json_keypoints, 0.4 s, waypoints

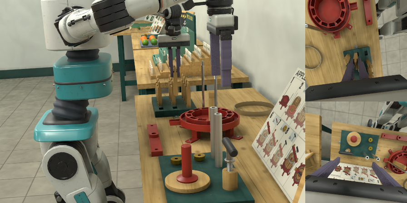R 450 -400 303, 0 0 -100, -1 100 0, 128. L 385 268 180, 0 -1 -100, -100 2 0, 15. Base. Camera 229 -1552 554, 3 97 -26, 100 -4 -5
{"right": {"points": [449.4, -400.1, 423.1, 450.4, -473.8, 302.9, 449.0, -325.8, 303.3]}, "left": {"points": [384.4, 268.2, 299.6, 367.2, 267.9, 179.5, 402.0, 267.2, 179.6]}, "base": [0.0, 0.0, 0.000]}

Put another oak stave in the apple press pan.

{"right": {"points": [449.6, -400.3, 422.9, 450.5, -474.0, 302.7, 449.1, -326.0, 303.1]}, "left": {"points": [428.2, 168.8, 392.3, 418.4, 172.1, 272.3, 437.3, 165.4, 272.3]}, "base": [-0.2, 0.0, 0.000]}
